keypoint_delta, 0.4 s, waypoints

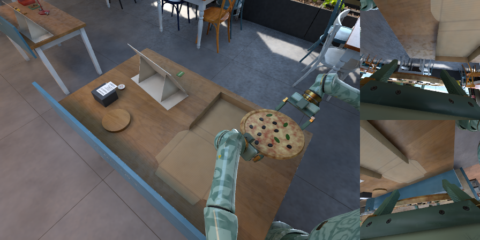R 458 647 471, -59 71 -39, 54 -1 -84, 110. L 276 644 356, 59 72 37, -53 -1 85, 110. Base. Camera 924, 0 80 60, 100 0 0

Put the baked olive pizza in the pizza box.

R499500500500500497501499498 L501499500501501496498501504 B510478519
